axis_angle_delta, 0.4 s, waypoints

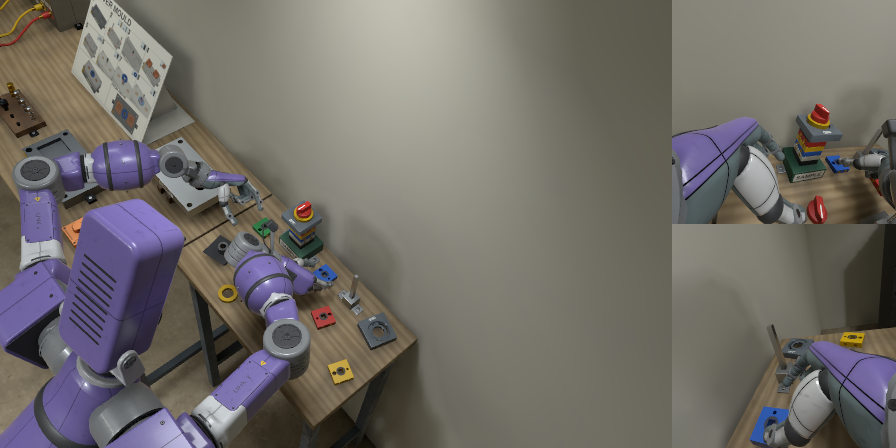R 632 21 54, 74 -1 -67, -1 -100 0, 37, tips 15 11 125, 16 82 125, 6 43 75, -10 40 66. L 572 245 122, -1 -71 -71, -100 2 0, 42, tips 16 -7 125, 15 -86 126, 6 -44 74, -10 -40 66. Base. Camera 52 -519 1310, 45 40 -80, 75 -66 9

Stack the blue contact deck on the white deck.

right position: 2.3 0.9 -4.0; gripper: 3.7; thumb: 0.0 0.0 0.0; index: 0.0 0.0 0.0; middle: 0.0 0.0 0.0; ring: 0.0 0.0 0.0
left position: 0.0 0.0 0.0; rotation: 0.48 0.21 -0.85 0.1; thumb: 0.0 0.0 0.0; index: 0.0 0.0 0.0; middle: 0.0 0.0 -0.1; ring: 0.0 0.0 0.0
base: 0.0 0.0 0.0
